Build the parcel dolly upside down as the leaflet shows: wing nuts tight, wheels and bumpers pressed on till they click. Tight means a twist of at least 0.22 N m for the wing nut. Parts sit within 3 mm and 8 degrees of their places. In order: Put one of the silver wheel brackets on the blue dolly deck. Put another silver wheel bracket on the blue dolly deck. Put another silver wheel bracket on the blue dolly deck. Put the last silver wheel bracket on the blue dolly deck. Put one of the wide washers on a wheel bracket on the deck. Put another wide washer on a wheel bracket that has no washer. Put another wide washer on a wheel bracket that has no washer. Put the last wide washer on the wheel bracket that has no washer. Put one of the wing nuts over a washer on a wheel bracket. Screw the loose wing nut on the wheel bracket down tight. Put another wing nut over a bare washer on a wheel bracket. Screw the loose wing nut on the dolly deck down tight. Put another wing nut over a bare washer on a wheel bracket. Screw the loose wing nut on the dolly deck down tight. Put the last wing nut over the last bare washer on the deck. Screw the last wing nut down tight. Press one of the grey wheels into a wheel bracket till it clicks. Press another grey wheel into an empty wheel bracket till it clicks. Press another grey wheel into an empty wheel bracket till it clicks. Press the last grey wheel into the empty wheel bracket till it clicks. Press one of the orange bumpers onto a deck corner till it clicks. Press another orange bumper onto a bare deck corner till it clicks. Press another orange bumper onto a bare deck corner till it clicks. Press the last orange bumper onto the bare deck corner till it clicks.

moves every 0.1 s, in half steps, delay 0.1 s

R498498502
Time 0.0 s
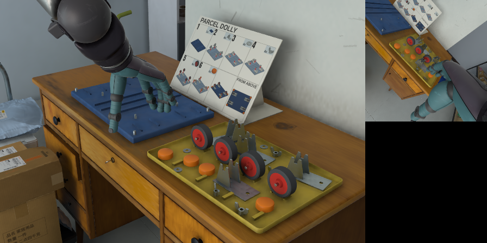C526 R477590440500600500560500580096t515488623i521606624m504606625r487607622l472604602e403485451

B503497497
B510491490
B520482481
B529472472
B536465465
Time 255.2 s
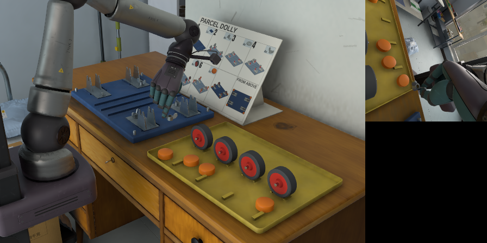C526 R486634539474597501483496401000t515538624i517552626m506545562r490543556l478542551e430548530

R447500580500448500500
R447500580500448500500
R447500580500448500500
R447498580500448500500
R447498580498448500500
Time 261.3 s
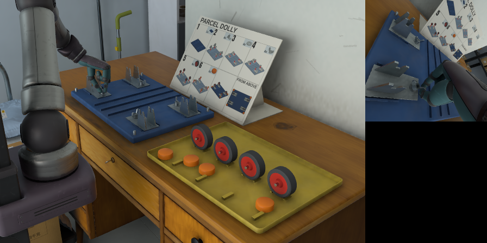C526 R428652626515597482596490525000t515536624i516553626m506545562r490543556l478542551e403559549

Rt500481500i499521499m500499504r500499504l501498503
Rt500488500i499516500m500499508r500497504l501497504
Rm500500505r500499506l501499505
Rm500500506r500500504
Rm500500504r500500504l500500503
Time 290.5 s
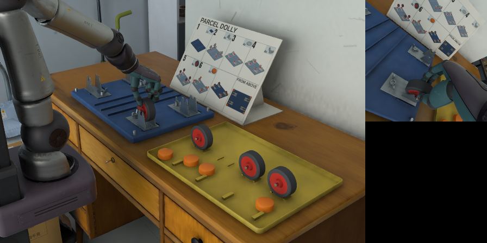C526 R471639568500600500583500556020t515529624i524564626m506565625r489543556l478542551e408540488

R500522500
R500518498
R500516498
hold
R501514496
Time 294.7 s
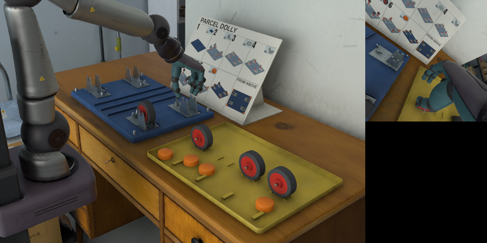C526 R505627557499600500582501558040t515519625i524574626m506574625r490540566l479539559e416540496

R625500424
R619500413500496498500
R606500401e571514528
R592498389500496498500
R573498377
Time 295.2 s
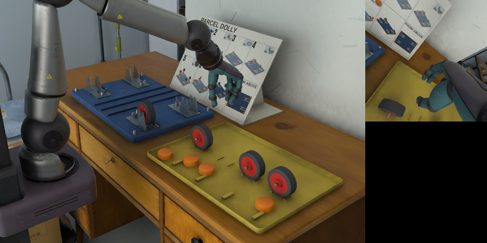C526 R530627542500600500580501560040t515519625i524574626m506574625r490540566l479539559e430542505

R556498366502496498500
R543504361
R533512361500496500500
R528530371500496500500
R521550388
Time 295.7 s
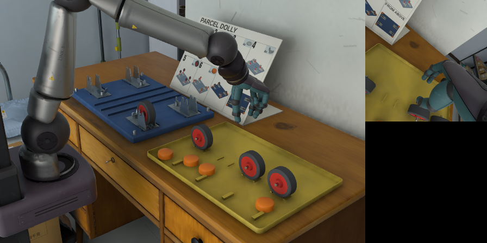C526 R542627517500600500579500561040t515519625i524574626m506574625r490540566l479539559e440544503

R514562423
R506564456
R500548482
hold
hold
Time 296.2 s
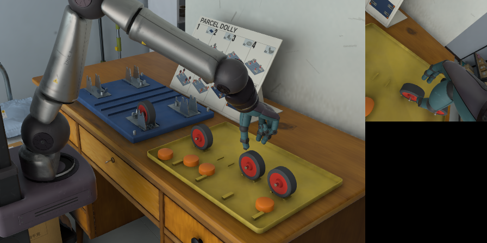C526 R545638502500600500578500563040t515519625i524574626m506574625r490540566l479539559e449547500

hold
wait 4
R496498501
hold
hold
hold
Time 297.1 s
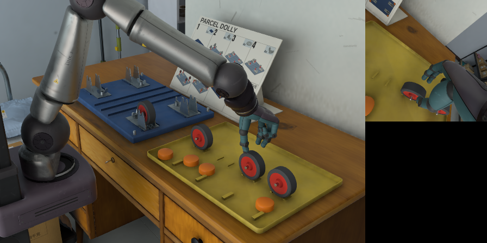C526 R545640502500600500578500563040t515519625i524574626m506574625r490540566l479539559e450547500

hold
R498506500
R498518500
R498530498
R500538498
R500536498
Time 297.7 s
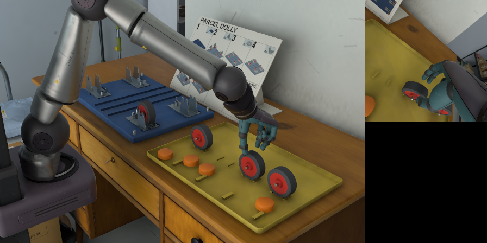C526 R545643502500600500578500563040t515519625i524574626m506574625r490540566l479539559e450547500

R498530500
R498520500
hold
hold
hold
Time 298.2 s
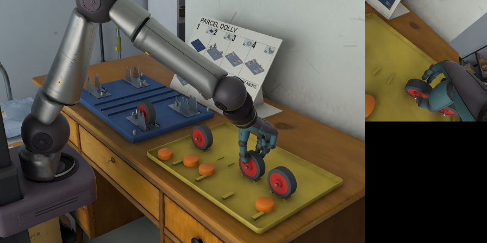C526 R545648502500600500578500563040t515519625i524574626m506574625r490540566l479539559e453549500

hold
Rt500513500i500486500m500488500
hold
Rt500511500i499491499m500489500
Rt500502499i499496498m500499499
Rt501512496i498492497m500496497r500500499
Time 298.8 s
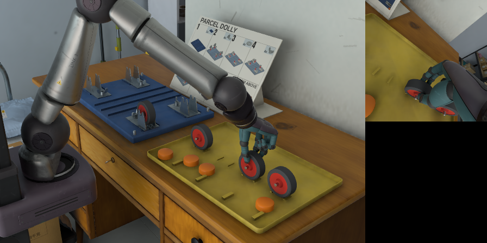C526 R545648502500600500578500563023t515527625i525564626m506565626r490540566l479539559e453549499

Rt502522493i498488497m500492496r500500497l500500497
Rt503528490i498485496m499489496
Ri498485495m499488495r500500497
Rr500500497l501501498
Rt504526491i497485495l501501498
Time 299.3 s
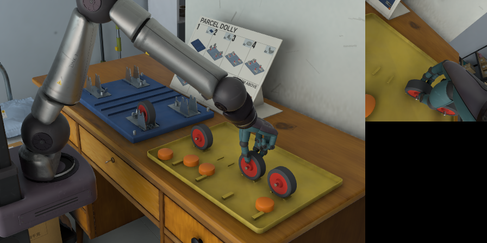C526 R545648502500600500578500563020t514529624i524563626m506564625r490540563l479540556e453549500

Rr500500497l500501498
hold
Rr500501497l500500498
hold
Rr500501498l500501498
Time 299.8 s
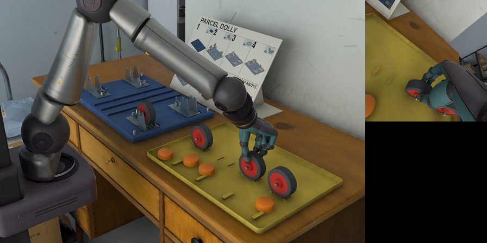C526 R545648502500600500578500563021t514528624i524563626m506564625r490540559l478541553e453549499

R498484500
R496462499
R492434511r499501499
R486408528
R475396553
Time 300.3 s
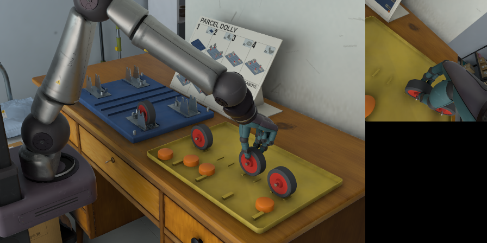C526 R544643502500600500578500563021t514528624i524563626m506564625r490542557l478542551e451548500

R464398576500502500500
R455414597
R446432614500504500500
R443450621
R440464627500504500500
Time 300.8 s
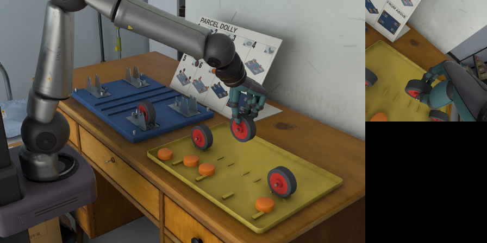C526 R538626517500600500579500562020t514528624i524563626m506564625r490542556l478542551e436543502

R440476629
R438484633502504498500
R438490633
R438492633
R438496633502502500500
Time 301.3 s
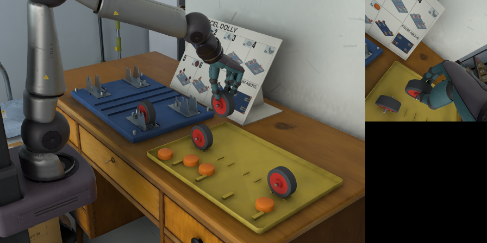C526 R526621543501600500580499560020t514528624i524563626m506564625r490542556l478542551e425541502

R440498631502504500500
R440502633
R440504633500504498500
R440508631500504498500
R440514627
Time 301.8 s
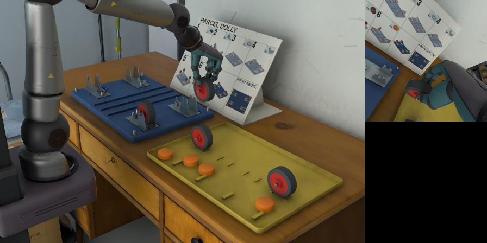C526 R515621570501600501581499558020t514528624i524563626m506564625r490542556l478542551e424541505

R447520612e503510553
R458528587502502500500
R472526559
R484516530
Rt505527491m499489496r500501499
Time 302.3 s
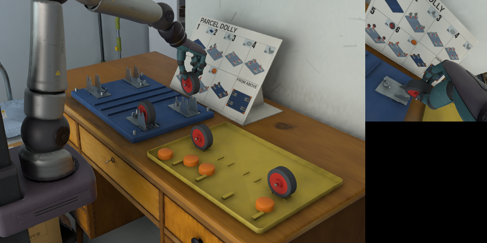C526 R505626591501600501582499557020t514528624i524563626m506564625r490542556l478542551e425542514

hold
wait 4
R501498496
hold
hold
hold
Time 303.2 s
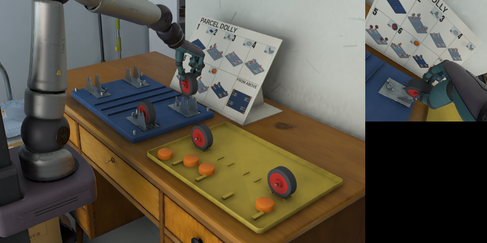C526 R504627593501600501583499556020t515529625i523564626m505564625r490543556l478542551e425543515

R503512496500496500500
R503528496500494500500t503526490
R503542496
R503548496500496500500
R501550496
